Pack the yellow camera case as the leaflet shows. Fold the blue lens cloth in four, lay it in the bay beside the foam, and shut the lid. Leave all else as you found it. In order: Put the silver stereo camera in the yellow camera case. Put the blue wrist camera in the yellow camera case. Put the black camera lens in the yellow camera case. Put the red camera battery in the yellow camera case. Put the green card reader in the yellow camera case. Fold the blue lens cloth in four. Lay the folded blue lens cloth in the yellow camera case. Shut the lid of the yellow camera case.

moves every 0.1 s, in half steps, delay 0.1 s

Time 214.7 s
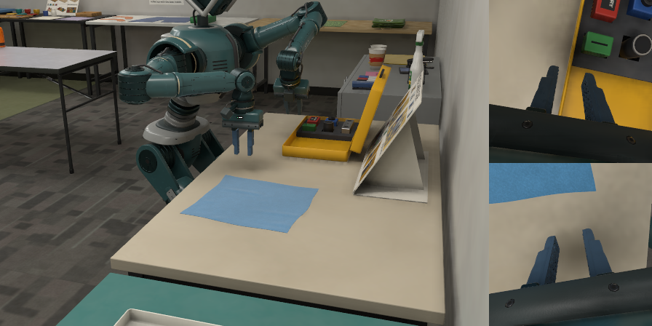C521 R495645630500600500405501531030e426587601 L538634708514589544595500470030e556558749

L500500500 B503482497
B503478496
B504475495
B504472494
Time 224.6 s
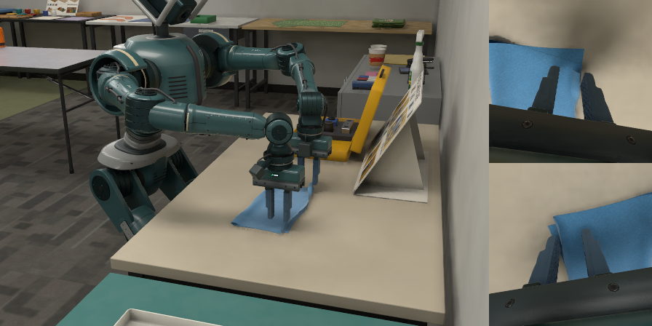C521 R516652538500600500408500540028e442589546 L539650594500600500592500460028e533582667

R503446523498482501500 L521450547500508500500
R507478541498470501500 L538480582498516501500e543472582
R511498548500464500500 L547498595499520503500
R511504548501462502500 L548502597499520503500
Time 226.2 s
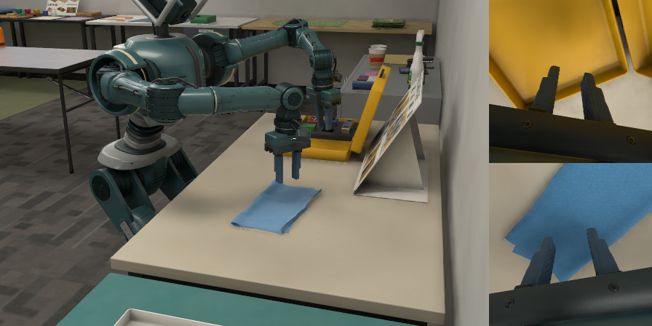C521 R524645578500600500417500444040e453585552 L559635673511599506556499417028e542571740

R510504551500464500500 L486472603511522486500
R511504548500464500500 L491474603509522487500
R510504547500464500500 L493478604507522488500
R510504547500464500500 L499482606505524488500
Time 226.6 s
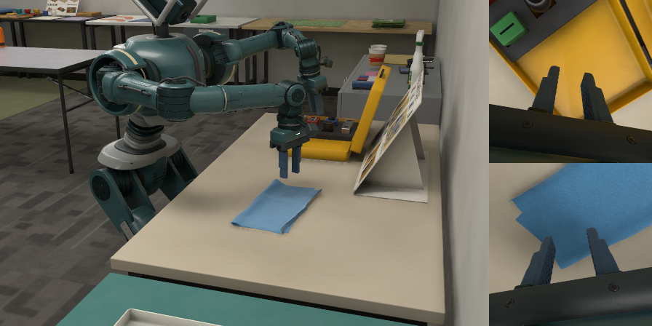C521 R526646589500600500435500424040e458586556 L557629695523597510541499409028e531576761

R509508545500466500500 L501484606505524488500
R507512541500468500500 L503484606505524488500
R505518529500476500500 L504486598504522489500e408580552
R504520518500486500500 L507490590503520492500e418574534
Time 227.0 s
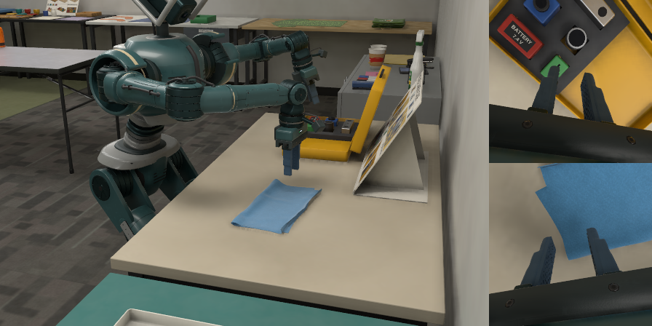C521 R528648598500600500456500410040e463587560 L557626718533594507524499403028e512591779

R502512508 L507494568504516494500
L505496547502510495500
R500500500 L503496523501504497500
hold
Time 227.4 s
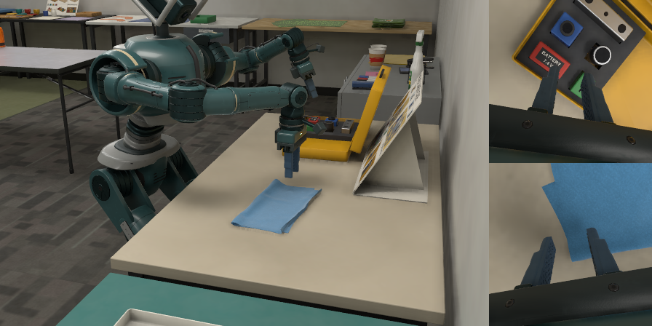C521 R528650600500600500460500408040e464588562 L558624731537593504514499401028e498603785

hold
hold
R503512496
R505526493501498502500
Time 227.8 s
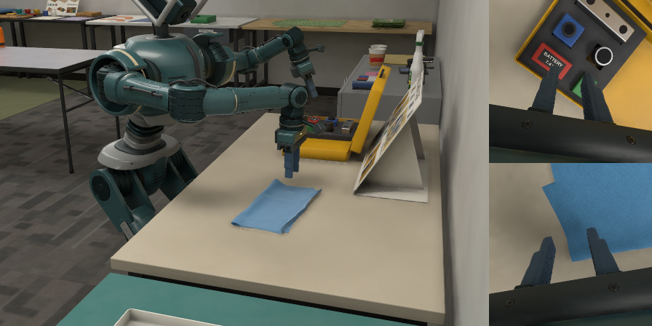C521 R528650600501600500460500409040e464588562 L558624731537593505514500401028e497604785

R506538490
R506542490
R504536494
R501526497
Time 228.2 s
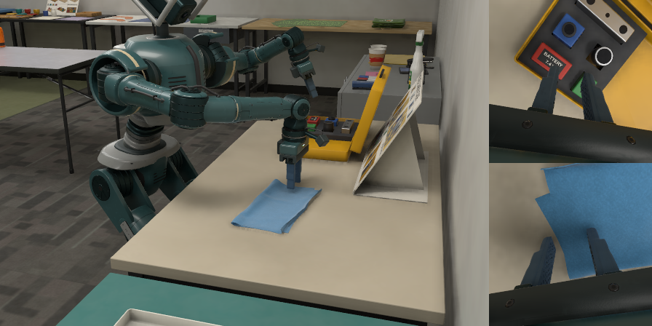C521 R530658598499600500460500408040e465592562 L558624731537593505514500401028e497604785

R500512500
R500508500
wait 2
R500506500
R500504500500500500490
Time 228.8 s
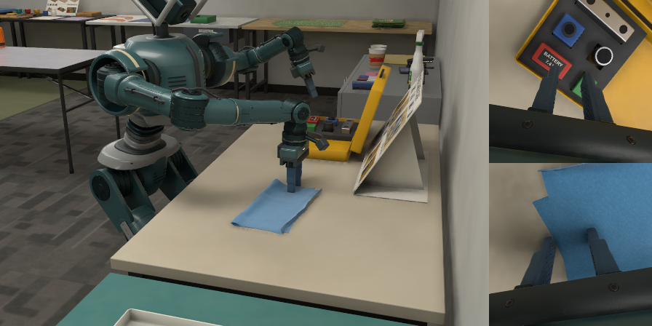C521 R530660597500600500460500408040e465593563 L558624731537593505514500401028e497604785

R498504496500500500490
R497504495502500499490
R496504493502500499493 L500500500
R496504491500500500490
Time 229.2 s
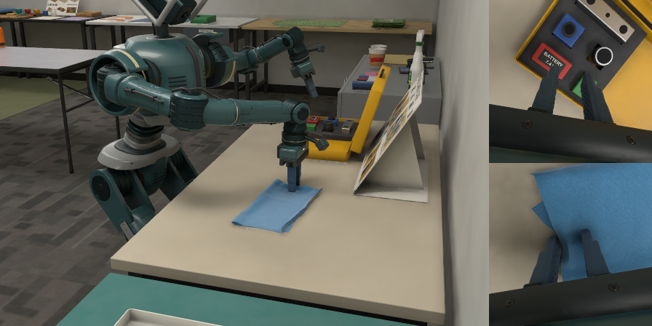C521 R530660597500600500460500408024e465593562 L558624731537593505514500401028e497604785

R496504491
R496504493501500502492
R496504493
R496504493500500500495
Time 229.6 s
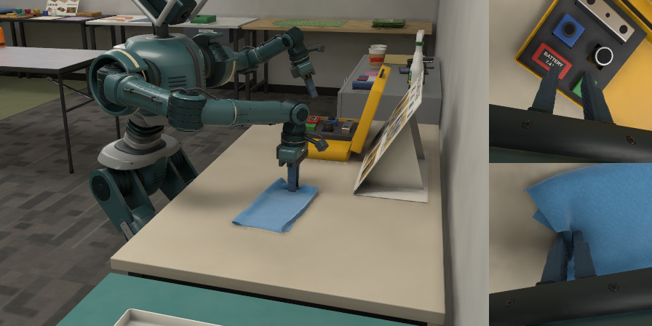C521 R529660595499600500461500408009e464593561 L558624731537593505514500401028e497604785

R496504491
R496504491
R496504493
hold
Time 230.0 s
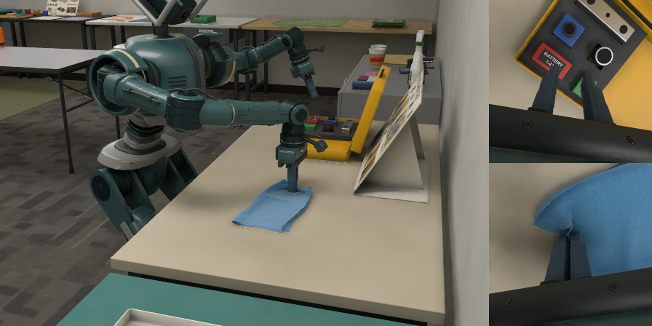C521 R528660594500600500461500408003e463593560 L558624732537593505514500401028e497604785

R497504499501500502490
hold
R497504499500500500500
hold
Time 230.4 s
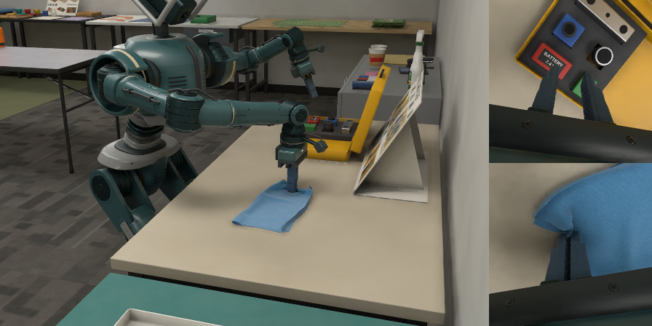C521 R528660593500600500460500408003e462593560 L558624732537593505514500401028e497604785

hold
hold
R496490491503500501500
R490474480506500499500
R487450469509500496500
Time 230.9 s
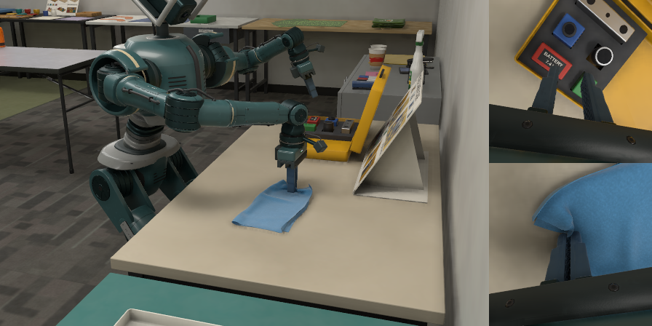C521 R528659593500600501460500408003e462593559 L558624732537593505514500401028e497604785

R483436457509500496500
R480430452512500496500
R479432448515500495500e453472468
R477436444517500494500
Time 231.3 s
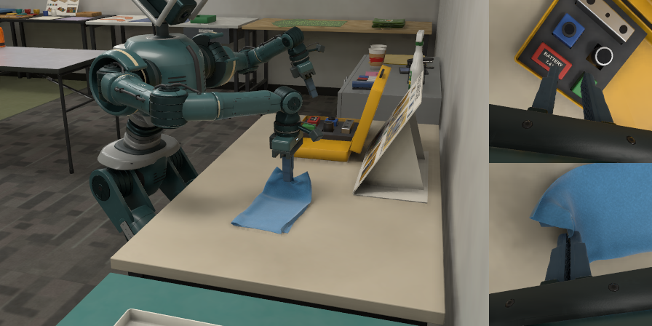C521 R524646584503600508460509409003e453588552 L558624731537593505514500401028e497604785

R477442440517500494500
R474454435519500493500
R472472429521498492500
R473500427521500492500
